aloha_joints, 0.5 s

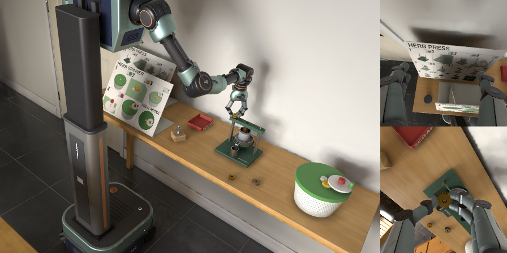R joints 8 37 81 37 -91 30, 446 -478 972, 0 0 -100, 81 -58 -1, 19, tips 0 -18 145, 12 18 146, -12 17 146. L joints -3 10 139 7 -106 100, 441 259 1162, 50 2 -87, 5 -100 0, 126, tips 0 75 145, 12 -74 147, -12 -74 147. Torso joints 930. Base. Camera -927 -1119 1862, 70 46 -55, 60 -79 10
[-0.055, 0.170, 2.429, 0.124, -1.846, 1.738, 1.00, 0.000, 0.075, 0.145, 0.012, -0.074, 0.147, -0.012, -0.074, 0.147, 0.133, 0.643, 1.412, 0.638, -1.580, 0.526, 0.15, 0.000, -0.018, 0.145, 0.012, 0.018, 0.146, -0.012, 0.017, 0.146, 0.930, 0.000, 0.000, 0.000]

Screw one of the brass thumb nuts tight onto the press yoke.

[-0.055, 0.171, 2.430, 0.125, -1.846, 1.739, 1.00, 0.000, 0.075, 0.145, 0.012, -0.074, 0.147, -0.012, -0.074, 0.147, 0.133, 0.640, 1.414, 0.631, -1.580, 0.477, 0.22, 0.000, -0.024, 0.145, 0.012, 0.023, 0.147, -0.012, 0.022, 0.146, 0.930, 0.000, 0.000, 0.000]
